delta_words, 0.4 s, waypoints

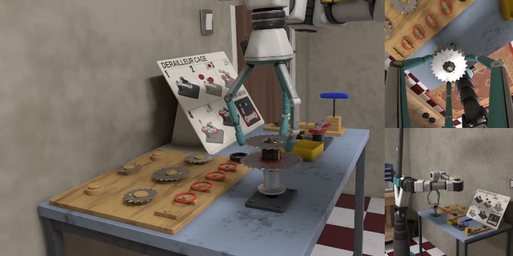R 134 197 697, 0 100 0, 99 0 -13, 94, tips 0 -53 199, 46 27 200, -46 27 199. Camera 322, -2 23 97, 100 7 0

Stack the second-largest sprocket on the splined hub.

R down 6 close 15t500508499i488494499m512494499
